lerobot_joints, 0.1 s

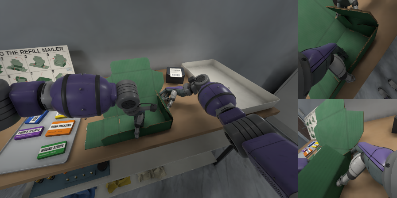R joints 79 20 -28 41 89 -77 -8, 607 -101 43, -45 68 -58, 88 44 -16, 71, tips 18 -11 123, 14 106 123, 6 43 75, -10 40 66. L joints 109 27 -100 103 66 -72 70, 463 17 32, -35 6 -93, -91 19 35, 69, tips 15 -5 125, 21 -88 125, 4 -88 125, -12 -89 121. Torso joints 435. Base. Head -4 42. Camera 166 -6 475, 74 -5 -67, -7 -100 0
{"right_j1.pos": 78.6, "right_j2.pos": 19.6, "right_j3.pos": -28.1, "right_j4.pos": 41.3, "right_j5.pos": 89.3, "right_j6.pos": -77.4, "right_j7.pos": -8.1, "right_grip.pos": 74, "right_thumb_x.pos": 18.1, "right_thumb_y.pos": -11.1, "right_thumb_z.pos": 123.0, "right_index_x.pos": 14.4, "right_index_y.pos": 106.2, "right_index_z.pos": 123.4, "right_middle_x.pos": 6.2, "right_middle_y.pos": 43.4, "right_middle_z.pos": 74.6, "right_ring_x.pos": -10.1, "right_ring_y.pos": 40.3, "right_ring_z.pos": 65.9, "left_j1.pos": 109.3, "left_j2.pos": 27.1, "left_j3.pos": -100.4, "left_j4.pos": 103.4, "left_j5.pos": 66.2, "left_j6.pos": -71.7, "left_j7.pos": 70.1, "left_grip.pos": 71, "left_thumb_x.pos": 15.2, "left_thumb_y.pos": -4.7, "left_thumb_z.pos": 124.5, "left_index_x.pos": 21.0, "left_index_y.pos": -88.4, "left_index_z.pos": 125.4, "left_middle_x.pos": 3.8, "left_middle_y.pos": -88.3, "left_middle_z.pos": 125.4, "left_ring_x.pos": -12.2, "left_ring_y.pos": -89.2, "left_ring_z.pos": 121.3, "t1.pos": 434.7, "forward.pos": 0.0, "left.pos": 0.0, "turn_left.pos": 0.0, "pan.pos": -4.0, "tilt.pos": 42.0}

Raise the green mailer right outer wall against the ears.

{"right_j1.pos": 72.4, "right_j2.pos": 23.6, "right_j3.pos": -26.9, "right_j4.pos": 53.9, "right_j5.pos": 89.3, "right_j6.pos": -75.9, "right_j7.pos": -3.3, "right_grip.pos": 72, "right_thumb_x.pos": 20.0, "right_thumb_y.pos": -8.9, "right_thumb_z.pos": 123.5, "right_index_x.pos": 14.7, "right_index_y.pos": 105.5, "right_index_z.pos": 123.7, "right_middle_x.pos": 6.2, "right_middle_y.pos": 43.5, "right_middle_z.pos": 74.7, "right_ring_x.pos": -10.1, "right_ring_y.pos": 40.3, "right_ring_z.pos": 66.0, "left_j1.pos": 108.4, "left_j2.pos": 26.2, "left_j3.pos": -101.0, "left_j4.pos": 101.4, "left_j5.pos": 67.5, "left_j6.pos": -71.9, "left_j7.pos": 68.7, "left_grip.pos": 80, "left_thumb_x.pos": 15.1, "left_thumb_y.pos": -6.3, "left_thumb_z.pos": 124.7, "left_index_x.pos": 22.1, "left_index_y.pos": -105.7, "left_index_z.pos": 123.0, "left_middle_x.pos": 4.8, "left_middle_y.pos": -89.3, "left_middle_z.pos": 125.4, "left_ring_x.pos": -12.3, "left_ring_y.pos": -89.1, "left_ring_z.pos": 121.3, "t1.pos": 434.0, "forward.pos": 0.0, "left.pos": -0.1, "turn_left.pos": 0.0, "pan.pos": -4.0, "tilt.pos": 42.0}
